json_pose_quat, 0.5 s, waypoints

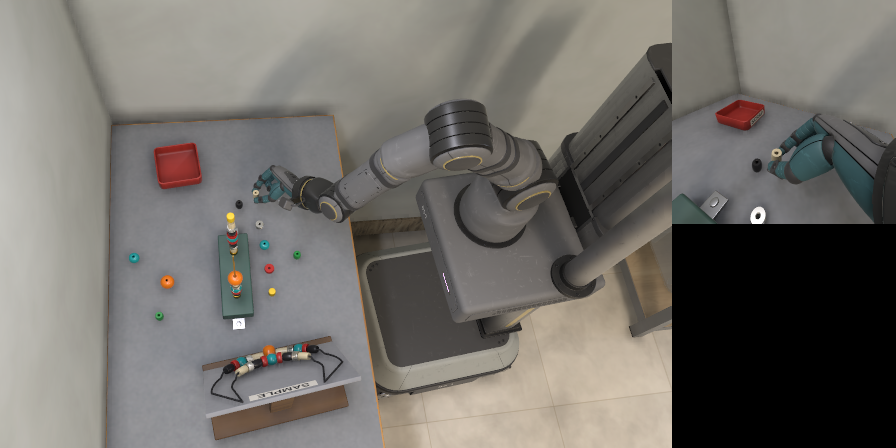R 503 -151 810, 67 0 -75, 0 -100 0, 2, tips 13 28 104, 14 48 105, 6 37 53. Base. Camera 603 432 1959, -19 -38 -90, -97 22 11
{"arm": {"position": [0.503, -0.151, 0.810], "rotation": [0.001, -0.934, -0.001, -0.357], "gripper": 0.002, "thumb": [0.013, 0.028, 0.104], "index": [0.014, 0.048, 0.105], "middle": [0.006, 0.037, 0.053]}, "base": [0.000, 0.000, 0.000]}

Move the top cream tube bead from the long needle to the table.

{"arm": {"position": [0.502, -0.153, 0.773], "rotation": [0.000, -0.934, -0.002, -0.358], "gripper": 0.000, "thumb": [0.014, 0.039, 0.101], "index": [0.015, 0.037, 0.101]}}
